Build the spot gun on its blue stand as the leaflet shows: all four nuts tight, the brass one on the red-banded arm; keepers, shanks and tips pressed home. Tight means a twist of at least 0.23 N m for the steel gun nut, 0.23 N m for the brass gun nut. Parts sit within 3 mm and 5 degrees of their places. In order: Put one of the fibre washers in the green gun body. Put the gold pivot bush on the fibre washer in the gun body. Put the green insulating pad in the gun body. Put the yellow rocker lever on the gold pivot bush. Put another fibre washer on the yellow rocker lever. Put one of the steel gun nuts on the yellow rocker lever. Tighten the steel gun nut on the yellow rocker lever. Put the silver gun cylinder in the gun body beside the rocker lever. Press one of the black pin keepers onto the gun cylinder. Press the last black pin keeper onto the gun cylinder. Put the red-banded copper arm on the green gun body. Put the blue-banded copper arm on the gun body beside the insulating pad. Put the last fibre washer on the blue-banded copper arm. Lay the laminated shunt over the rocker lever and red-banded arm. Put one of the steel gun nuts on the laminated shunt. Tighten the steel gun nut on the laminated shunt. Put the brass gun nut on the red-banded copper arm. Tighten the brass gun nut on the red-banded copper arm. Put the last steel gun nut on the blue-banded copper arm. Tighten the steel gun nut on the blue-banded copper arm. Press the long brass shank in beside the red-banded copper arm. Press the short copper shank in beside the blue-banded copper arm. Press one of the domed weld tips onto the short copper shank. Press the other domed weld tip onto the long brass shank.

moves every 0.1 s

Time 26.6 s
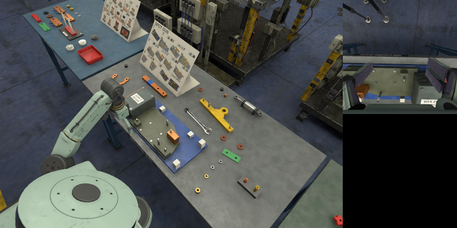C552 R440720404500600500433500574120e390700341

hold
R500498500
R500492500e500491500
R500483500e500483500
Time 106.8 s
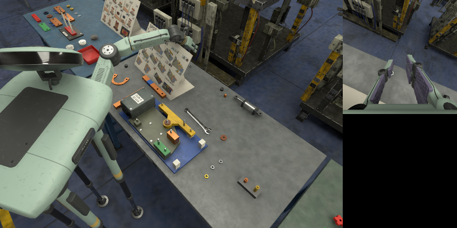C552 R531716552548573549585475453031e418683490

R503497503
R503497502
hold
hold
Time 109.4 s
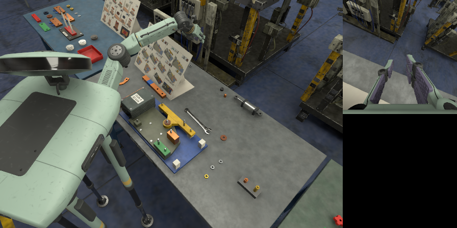C552 R541694546548573548585476453031e432676480

B488468500
B487465500
B486463500
B486461500
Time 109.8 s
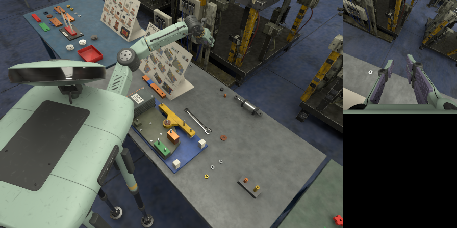C552 R554695536548573548585476453031e445676471

B485458500
R501500500 B484457500
B484456500
B484456500
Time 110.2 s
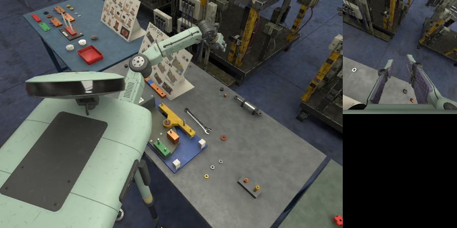C552 R571694524548573549585476453031e461676459

B484457500
B484458500
B485459501
B485460500
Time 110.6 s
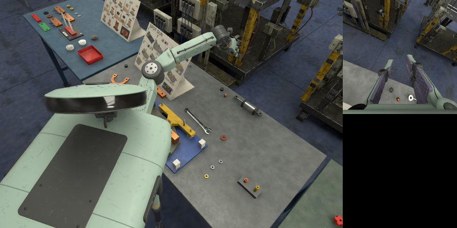C552 R586694513548573549585476453031e477676448

B486462500
B487466500
B489469500
B490472500
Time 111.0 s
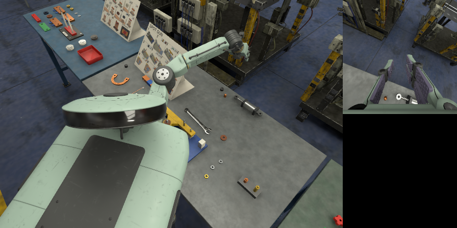C552 R599694503548573549585476453031e490676438

B491475500
B492479500
B494484500
B496489500
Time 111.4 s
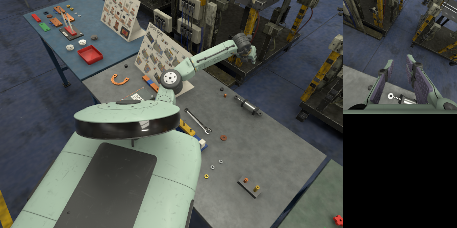C552 R606695498548573549585476453031e498676432

B498493500
hold
B499499500
hold
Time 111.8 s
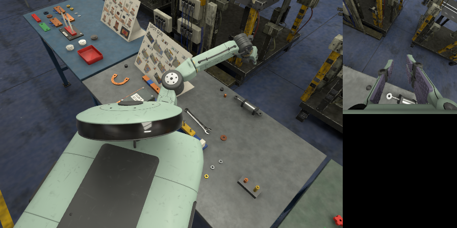C552 R607695498548573549585476453031e500676431

B499498500
B499496500
B499495500
B498495500
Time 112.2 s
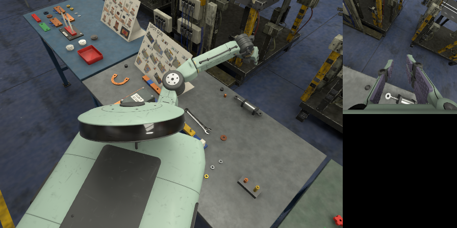C552 R608695497548573549585476453031e501676430

B498495500
B498494500
B497493500
B497492500
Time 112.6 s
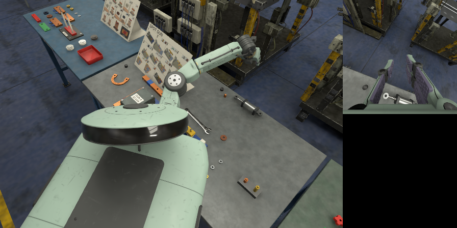C552 R611695495548573549585476453031e503676429

B497492500
B497491500
B497491500
B497491500
